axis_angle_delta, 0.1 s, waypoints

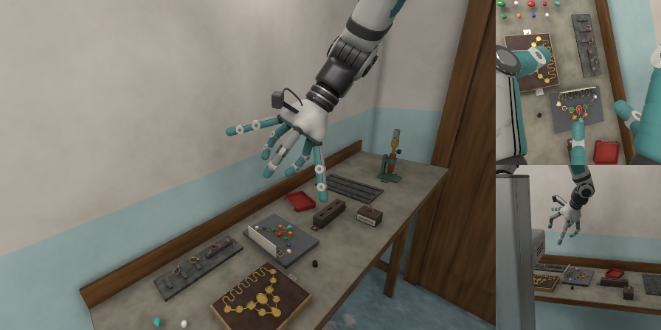R 571 -98 293, 40 45 -80, 46 -85 -25, 97, tips 0 -60 147, 113 -36 129, 32 45 147, -32 45 147, -113 -36 129. Base. Camera 274 262 501, 67 -63 -40, -71 -70 -9

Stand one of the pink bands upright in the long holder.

position: 3.6 6.0 -3.8; rotation: -0.75 0.30 0.59 17.5; gripper: 8.8; thumb: 0.0 0.6 0.0; index: -0.1 0.0 0.1; middle: -0.4 -0.5 -0.1; ring: 0.4 -0.5 -0.1; little: 0.1 0.0 0.1
base: 0.0 0.0 0.0
